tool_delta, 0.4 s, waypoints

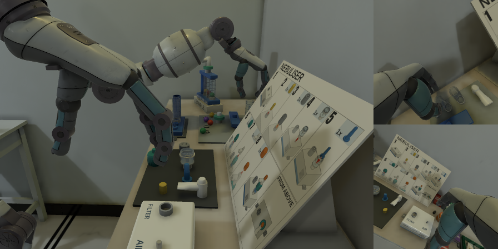R -107 158 319, 0 100 0, 100 0 -8, 119, tips 21 -14 152, 30 130 154, 6 130 155. L 233 256 934, 0 100 0, -100 0 6, 36, tips 22 -30 153, 30 -86 154, 6 -87 155. Base. Camera 1187, -1 38 93, 100 2 0

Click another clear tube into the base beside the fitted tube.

R500500500 L500500539500500499499t500499500i500501500m500501500 B500500500
